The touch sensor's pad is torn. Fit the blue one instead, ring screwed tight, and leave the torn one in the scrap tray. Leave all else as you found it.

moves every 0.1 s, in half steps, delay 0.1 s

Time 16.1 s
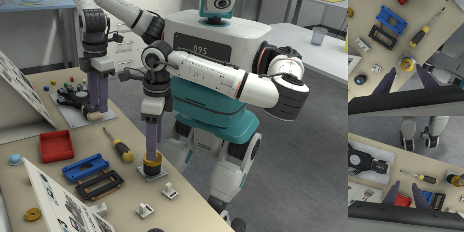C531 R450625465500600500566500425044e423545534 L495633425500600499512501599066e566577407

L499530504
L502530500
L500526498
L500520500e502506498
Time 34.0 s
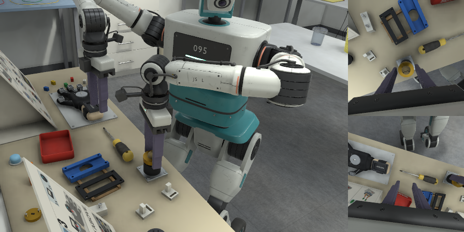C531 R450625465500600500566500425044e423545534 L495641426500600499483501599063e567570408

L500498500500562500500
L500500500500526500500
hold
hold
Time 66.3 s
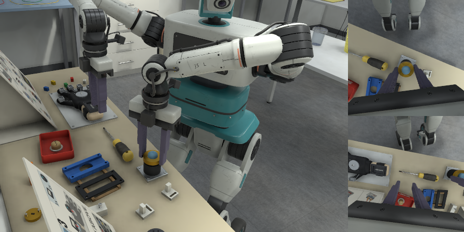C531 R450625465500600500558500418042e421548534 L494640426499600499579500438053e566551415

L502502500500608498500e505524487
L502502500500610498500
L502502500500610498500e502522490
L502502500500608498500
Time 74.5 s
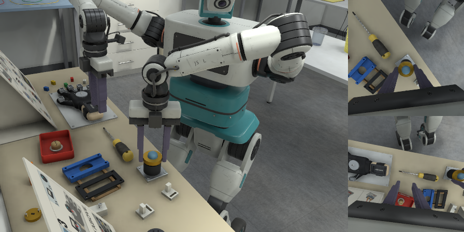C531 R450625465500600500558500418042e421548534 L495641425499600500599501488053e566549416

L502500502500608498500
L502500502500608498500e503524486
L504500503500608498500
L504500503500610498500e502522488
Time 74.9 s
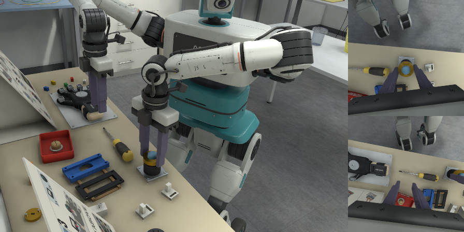C531 R450625465500600500558500418042e421548534 L494641426499600500557501418053e567554413

L504500501500610498500
L504500501500608500500e502518492
L502500500500608500500
L502500500498610498500
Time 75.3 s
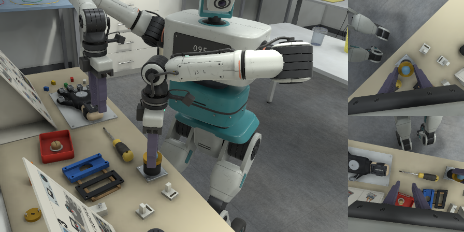C531 R450625465500600500558500418042e421548534 L494641426499600501477500403053e567559411

L502500500498610500500e499516494
L502500500500608500500
L502500500500608500500e501512496
L502500500500610500500
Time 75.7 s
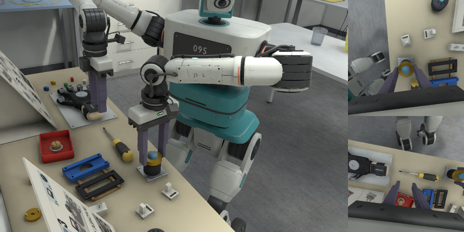C531 R450625465500600500558500418042e421548534 L495641426500600501412500452052e567563410

L502500500500610500500
L502500500500608500500e501512496
L502500500500608500500
L500500500500610500500
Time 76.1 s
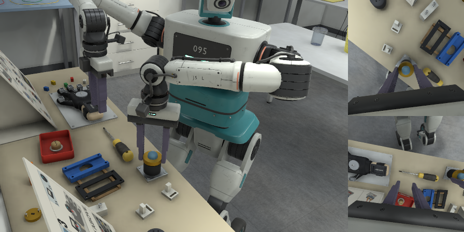C531 R450625465500600500558500418042e421548534 L495641426501600500406500533052e567567409

L500500500500610500500e500508498
L500500500500608500500
L500500500500606500500
L500500500500598500500e503512496
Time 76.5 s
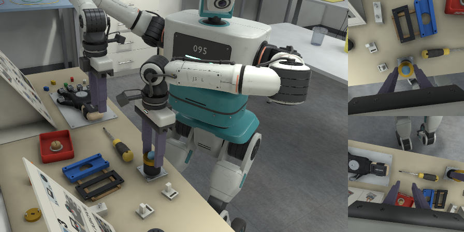C531 R450625465500600500558500418042e421548534 L495641426501600500462500592052e567570408

L500500500500584500500
L500500500500552500500
hold
hold
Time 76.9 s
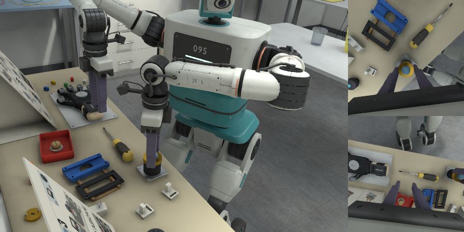C531 R450625465500600500558500418042e421548534 L495641426500600500512500599052e567571408

L500500500500500500510
hold
hold
hold
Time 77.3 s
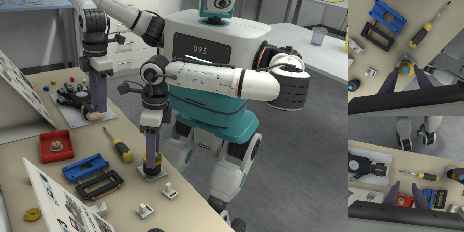C531 R450625465500600500558500418042e421548534 L495641426500600500512500599062e567571408

L500500500500498500500
L500500500500472500500e504492501
L500500500500442500500
L500500500500418500500
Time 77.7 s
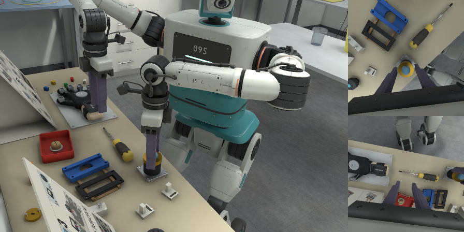C531 R450625465500600500558500418042e421548534 L495641426500600500497500600062e567570408

L500500500500400500500e502486502
L500500500500392500500
L500500500500390500500
L500500500500390500500e501484504
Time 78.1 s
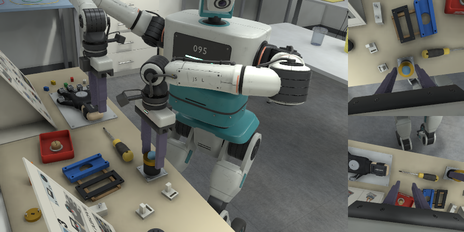C531 R450625465500600500558500418042e421548534 L495641426501600500428500570062e567568408

L500498500500390500500
L500498502500390500500
L500500500500392500500e501482504
L500502500500392500500
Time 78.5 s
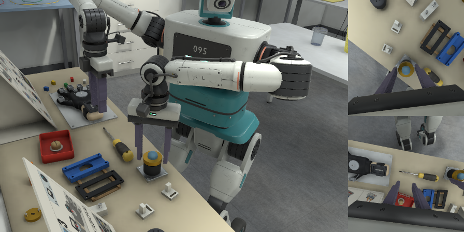C531 R450625465500600500558500418042e421548534 L495641426500600501400500492062e567564409

L500500500500390500500
L500500500500390500500e498478508
L500500500500390500500
L500500500500390500500
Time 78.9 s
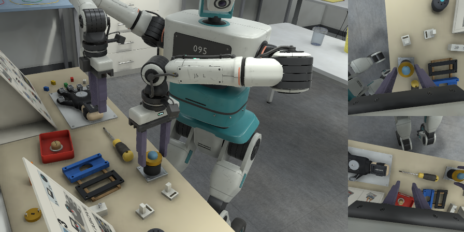C531 R450625465500600500558500418042e421548534 L495641426500600500440500420062e567560411

L500500500500392500500e498480508
L500498500500392500500
L500500500500390500500e496478511
L500500500502390500500
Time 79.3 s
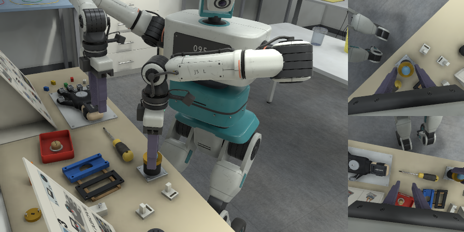C531 R450625465500600500558500418042e421548534 L495641426500600500519500402062e567556413

L500500500502390500500e498476512
L500500500500390500500
L500500500500392500500e495474515
L500500500500392500500
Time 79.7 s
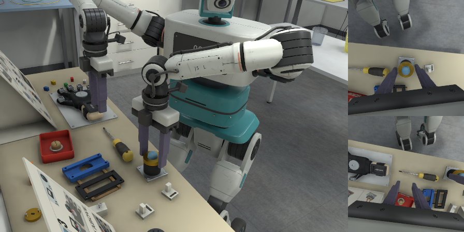C531 R450625465500600500558500418042e421548534 L495641426500600500586500450062e566550416

L500498500500390500500e494474517
L500500500500390500500
L500500500500392500500e491472523
L500500500500392500500
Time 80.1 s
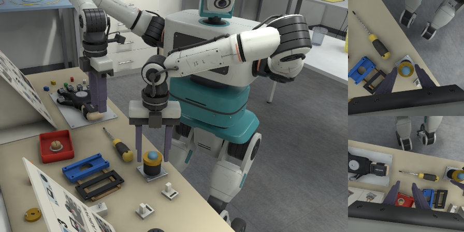C531 R450625465500600500558500418042e421548534 L495641426500600499595500531062e564544420

L500500500500390500500e491470525
L500500500500390502500
L500500500500392502500e489470532
L502500502500406500500e471452563
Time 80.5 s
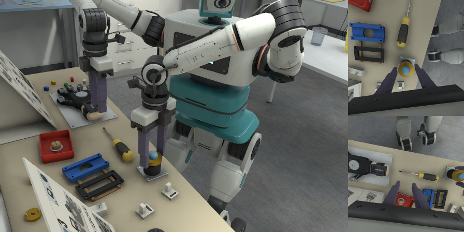C531 R450625465500600500558500418042e421548534 L495641426500600499540501592062e561538426

L502500502500420498500e450436604
L498498498500448500500e458454587
L497496495500480502500
L500500498
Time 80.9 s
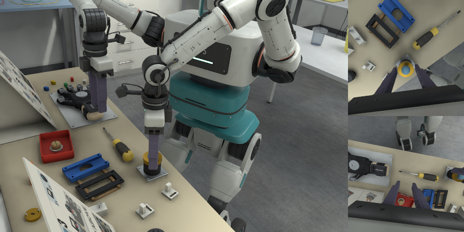C531 R450625466500600500558500418042e421548534 L495641426501600500490500600062e553529442

L502500500500500500500
L500500502
L500500502500500500484
hold
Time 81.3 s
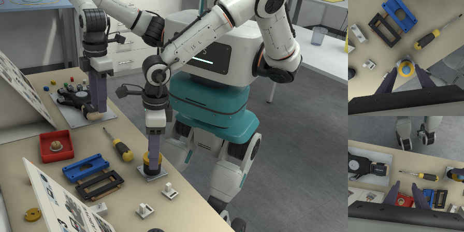C531 R450625465500600500558500418042e421548534 L495641426500600500490500599062e553529442

L500500500
hold
hold
hold
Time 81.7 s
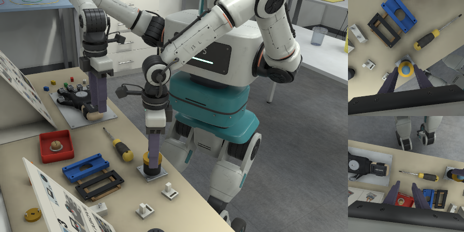C531 R450625465500600500558500418042e421548534 L495641426500600500490500599053e553529442

L500500498500502500500
L500500500500524500490e510508480
L500500500500554500500e528524444
L500500502500582500500e542548415
L500500500500602500500
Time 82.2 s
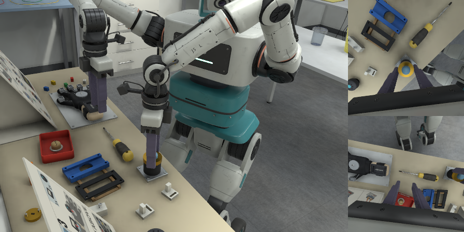C531 R450625465500600500558500418042e421548534 L495641426501600499528501596053e559535431

L500500500502610500500
L500500500502612500500
L500500502502614500500
L500500502502614500500e512530472
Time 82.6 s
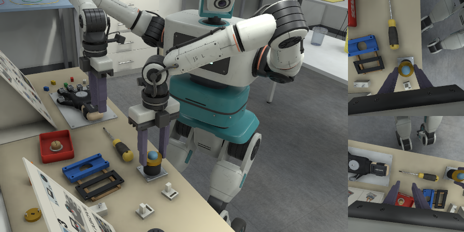C531 R450625465500600500558500418042e421548534 L495641426500600499591501541053e563543421

L500500502502614500500
L502500502500614500500e509530477
L502500502500614498500
L502500502500614498500e506526483
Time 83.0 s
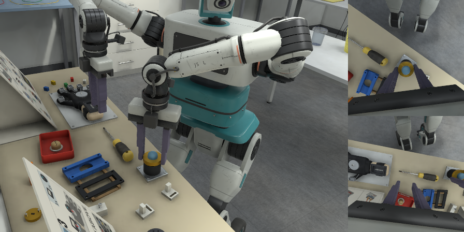C531 R450625465500600500558500418042e421548534 L494641426499600499590501456053e566550416

L502500502500612498500
L502500502500612498500e505524487
L504500503500614498500
L504500501500614498500e502522490
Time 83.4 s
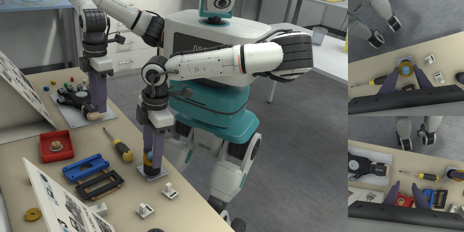C531 R450625465500600500558500418042e421548534 L494641426499600500524501403053e567555413

L504500501500614498500
L504500501498614500500e500520492
L504500501498614500500
L504500501498614500500e499516494
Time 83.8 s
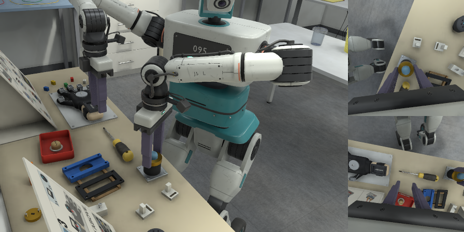C531 R450625465500600500558500418042e421548534 L494641426500600501440501420053e567561410

L502500498498614500500
L502500498498614500500e501514496
L502500498498614500500
L502500498500614500500e503514495
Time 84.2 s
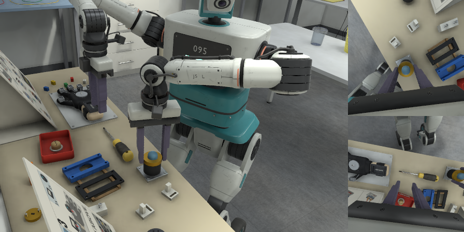C531 R450625465500600500558500418042e421549534 L495641426501600500400501495053e567564409

L502500498500612500500
L500500498500612500500e501512496
L500500498500614500500
L500500498500614500500
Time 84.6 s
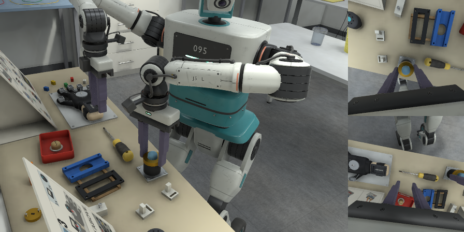C531 R450625465500600500558500418042e421548534 L495641426501600500432501573053e567568408

L500500498500604500500e503512496
L500500500500588500500
L500500500500572500500e502504498
L500500500500556500500
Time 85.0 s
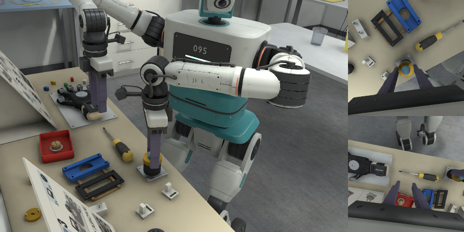C531 R450625465500600500558500418042e421548534 L495641426501600500493500600054e567570408

L500500500500536500500
L498500500500516500500
hold
hold
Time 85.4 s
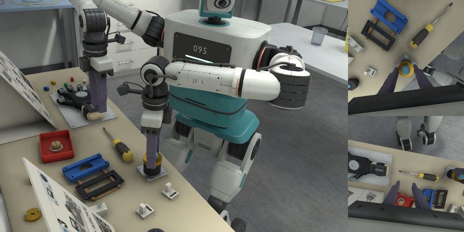C531 R450625465500600500558500418042e421548534 L495641426501600500509500600052e567571408

L500500500500500500510
hold
hold
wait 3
L500500500500492500500
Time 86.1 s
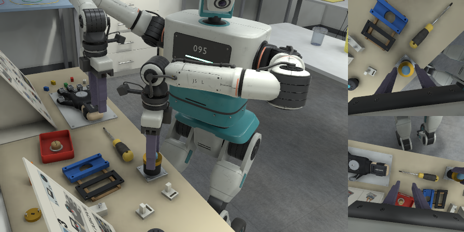C531 R450625465500600500558500418042e421548534 L495641426500600500509500600062e567571408

L500500500500470500500
L500500500500444500500e500492502
L500500500500422500500
L500500502500410500500e499486504
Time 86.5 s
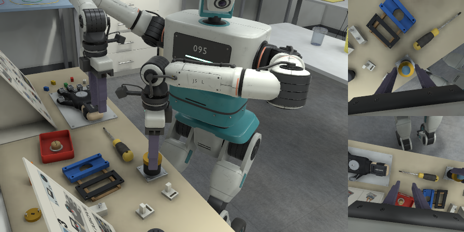C531 R450625465500600500558500418042e421548534 L495641426501600500478500598062e567569408

L500500500500406500500
L500500500500408500500
L500500500500416500500e500490502
L500500500500434500500
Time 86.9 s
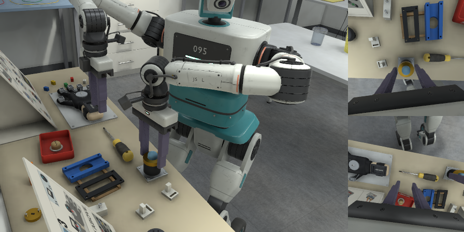C531 R450625465500600500558500418042e421548534 L495641426500600501420500560062e567567408

L500500500498466500500
L500500500500490500500
hold
hold
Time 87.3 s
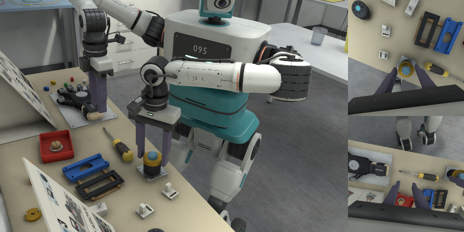C531 R450625465500600500558500418042e421548534 L495641426500600500408500540062e567566409

L500500500500502500483
hold
hold
hold
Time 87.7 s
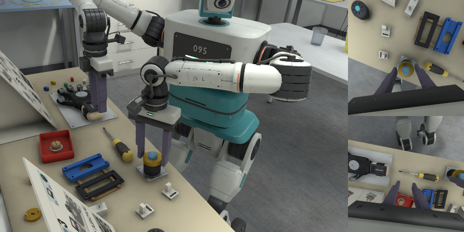C531 R450625465500600500558500418042e421548534 L495641426500600500409500540062e567566409

hold
hold
L502500500500512500500
L502500500500552500491e500502500
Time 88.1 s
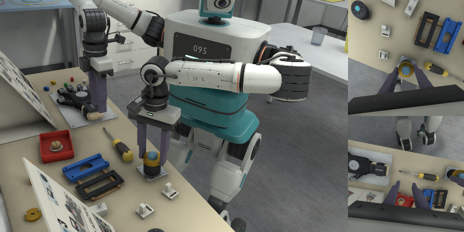C531 R450625465500600500558500418042e421548534 L495641426500600500409500542053e567567408

L502500500498578500500
L500500500500486500500
hold
hold
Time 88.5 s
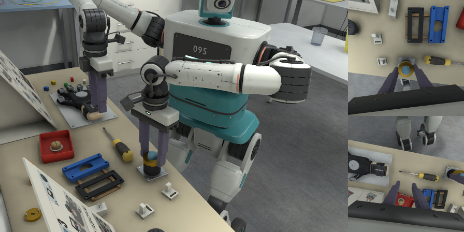C531 R450625465500600500558500418042e421548534 L495641426500600500414500552053e567567408

hold
hold
L500500498500542502500e502502498
L500500498500580502500
L502500500502562500500
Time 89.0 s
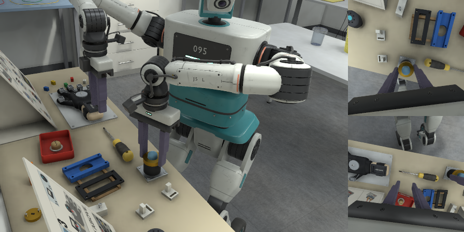C531 R450625465500600500558500418042e421548534 L494641426500600500426500567053e568568408

L502500500502526500500
hold
hold
L500500498500502500527
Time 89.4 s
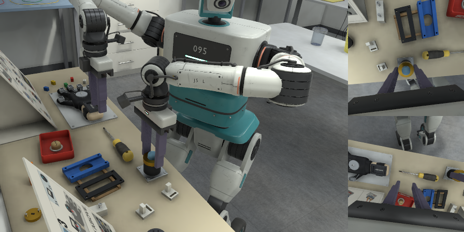C531 R450625465500600500558500418042e421548534 L495641426500600501441499580053e568569408

hold
hold
hold
hold
hold
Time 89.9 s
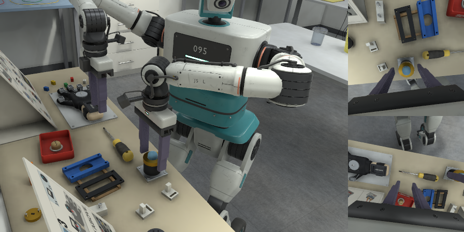C531 R450625465500600500558500418042e421548534 L495641425500600501441499581080e568569408

L500496502
L500478502
L502454502e501472506
L507428504e504460509
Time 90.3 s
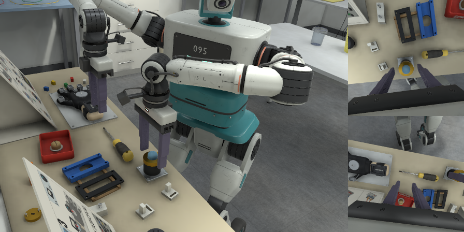C531 R450625465500600500558500418042e421548534 L495636426500600501441499581080e568566408

L516416510e514458509
L538430522
L560452535
L566476536
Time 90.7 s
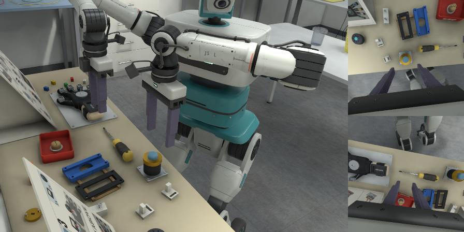C531 R450625465500600500558500418042e421549534 L503621431499600501441499581080e575559409

L561492533
L548500526
L533502519e522492501
L516502510
